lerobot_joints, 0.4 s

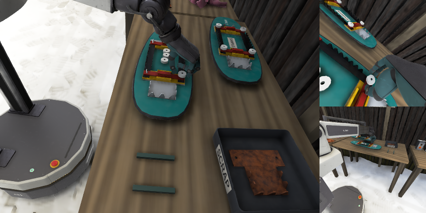R joints 9 84 144 8 -49 -14, 770 -82 924, -2 -1 -100, 100 3 -2, 32, tips 15 24 122, 24 71 123, 6 71 123, -9 31 78, -18 32 69. Torso joints 692. Base. Camera 705 -640 1338, 1 68 -73, 99 10 10
{"j1.pos": 9.1, "j2.pos": 83.9, "j3.pos": 144.1, "j4.pos": 7.8, "j5.pos": -48.5, "j6.pos": -14.4, "grip.pos": 35, "thumb_x.pos": 15.1, "thumb_y.pos": 23.5, "thumb_z.pos": 121.8, "index_x.pos": 23.7, "index_y.pos": 71.0, "index_z.pos": 123.0, "middle_x.pos": 6.3, "middle_y.pos": 70.8, "middle_z.pos": 123.1, "ring_x.pos": -8.5, "ring_y.pos": 31.2, "ring_z.pos": 77.6, "little_x.pos": -18.1, "little_y.pos": 32.2, "little_z.pos": 69.2, "t1.pos": 692.0, "forward.pos": 0.0, "left.pos": 0.0, "turn_left.pos": 0.0}

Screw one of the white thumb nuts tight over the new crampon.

{"j1.pos": 15.1, "j2.pos": 84.5, "j3.pos": 212.3, "j4.pos": 35.1, "j5.pos": -72.2, "j6.pos": -74.8, "grip.pos": 35, "thumb_x.pos": 15.2, "thumb_y.pos": 23.2, "thumb_z.pos": 121.8, "index_x.pos": 24.0, "index_y.pos": 71.4, "index_z.pos": 123.0, "middle_x.pos": 6.3, "middle_y.pos": 70.6, "middle_z.pos": 123.1, "ring_x.pos": -8.7, "ring_y.pos": 31.5, "ring_z.pos": 77.7, "little_x.pos": -18.0, "little_y.pos": 32.0, "little_z.pos": 70.4, "t1.pos": 692.0, "forward.pos": 0.1, "left.pos": 0.0, "turn_left.pos": 0.0}
